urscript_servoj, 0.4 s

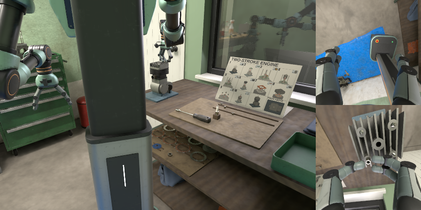R joints 44 17 58 12 -102 -29, 634 -403 238, 0 0 -100, 94 34 0, 13, tips 0 -15 130, 12 15 131, -12 14 130. L joints -29 17 132 17 -101 102, 277 257 166, -1 0 -100, 0 -100 0, 126, tips 0 75 145, 12 -74 147, -12 -74 147. Torso joints 873. Base. Camera -727 12 540, 89 -23 -40, -26 -97 -2
servoj([0.7651, 0.2894, 1.0170, 0.2038, -1.7777, -0.5021]) # right
rq_move(229) # right
set_thumb([0.000, -0.015, 0.130]) # right
set_index([0.012, 0.015, 0.131]) # right
set_middle([-0.012, 0.014, 0.130]) # right
servoj([-0.5018, 0.3025, 2.3024, 0.2887, -1.7588, 1.7792]) # left
rq_move(0) # left
set_thumb([0.000, 0.075, 0.145]) # left
set_index([0.012, -0.074, 0.147]) # left
set_middle([-0.012, -0.074, 0.147]) # left
set_torso([0.873])
set_base([0.000, 0.000, 0.0000])

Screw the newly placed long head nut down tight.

servoj([0.7752, 0.2790, 1.0035, 0.1926, -1.7707, -1.4588]) # right
servoj([-0.5026, 0.3029, 2.3035, 0.2901, -1.7580, 1.7798]) # left
